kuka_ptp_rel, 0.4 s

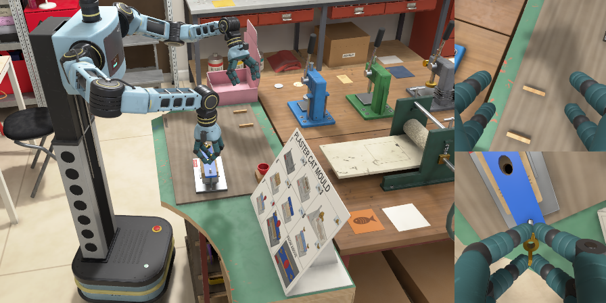R joints 99 60 -112 99 -89 75 -132, 485 -305 997, 1 -1 -100, 99 -17 1, 0, tips 18 -4 130, 19 9 131, -19 6 131, -19 -7 131. L joints 50 39 -40 93 -109 78 -111, 583 145 1069, 32 -48 -82, -83 -56 0, 75, tips 19 46 131, 19 -45 131, -19 -45 131, -19 45 131. Torso joints 796. Base. Camera 673 -1583 1903, -8 82 -57, 100 8 -2

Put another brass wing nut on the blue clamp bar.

R: PTP_REL {A1 -2.03, A2 -0.63, A3 -0.44, A4 -0.97, A5 -0.72, A6 -2.48, A7 -1.18}
